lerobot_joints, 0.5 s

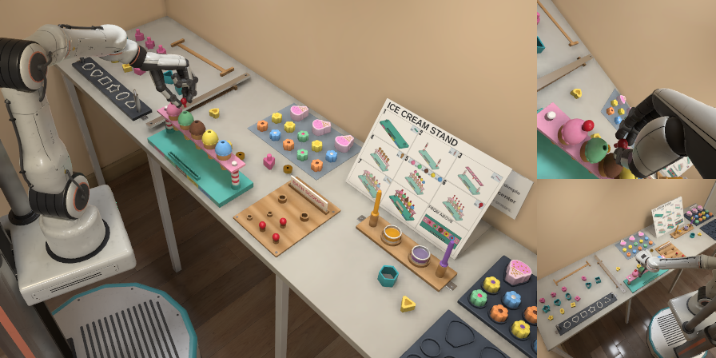R joints -53 -2 121 -73 57 50, 481 302 229, 20 -31 -93, 95 28 11, 13, tips 22 47 176, 34 81 178, 9 81 178, -14 59 84, -31 58 76. Torso joints 482. Base. Camera 152 -1036 1204, 30 64 -70, 90 -43 0
{"j1.pos": -52.8, "j2.pos": -1.9, "j3.pos": 120.6, "j4.pos": -72.6, "j5.pos": 57.0, "j6.pos": 50.3, "grip.pos": 9, "thumb_x.pos": 22.0, "thumb_y.pos": 46.7, "thumb_z.pos": 176.4, "index_x.pos": 34.4, "index_y.pos": 80.8, "index_z.pos": 178.4, "middle_x.pos": 9.3, "middle_y.pos": 80.9, "middle_z.pos": 177.7, "ring_x.pos": -14.3, "ring_y.pos": 59.0, "ring_z.pos": 83.7, "little_x.pos": -30.7, "little_y.pos": 58.1, "little_z.pos": 76.2, "t1.pos": 482.4, "forward.pos": 0.0, "left.pos": 0.0, "turn_left.pos": 0.0}

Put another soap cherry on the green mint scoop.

{"j1.pos": -53.6, "j2.pos": -0.5, "j3.pos": 120.7, "j4.pos": -73.3, "j5.pos": 56.8, "j6.pos": 52.7, "grip.pos": 0, "thumb_x.pos": 23.2, "thumb_y.pos": 52.7, "thumb_z.pos": 174.9, "index_x.pos": 33.0, "index_y.pos": 78.1, "index_z.pos": 177.3, "middle_x.pos": 9.2, "middle_y.pos": 78.4, "middle_z.pos": 176.7, "ring_x.pos": -14.4, "ring_y.pos": 59.2, "ring_z.pos": 83.2, "little_x.pos": -30.1, "little_y.pos": 58.0, "little_z.pos": 76.3, "t1.pos": 482.4, "forward.pos": 0.0, "left.pos": 0.0, "turn_left.pos": 0.0}
